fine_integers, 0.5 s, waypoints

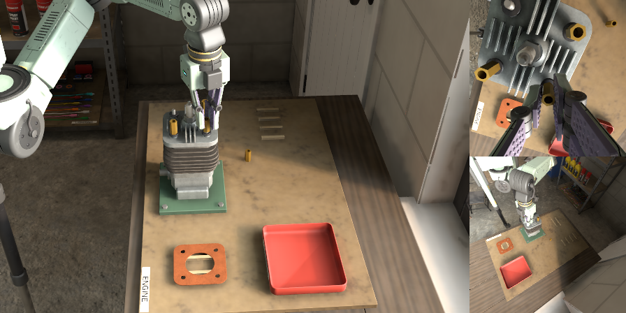R 625 5 237, 0 0 -100, 93 37 0, 12. Base. Camera 593 -1036 1005, 7 76 -64, 100 -7 2
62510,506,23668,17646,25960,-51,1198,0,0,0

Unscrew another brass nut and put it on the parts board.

62509,494,23692,26194,17286,-65,2698,-1,-3,1
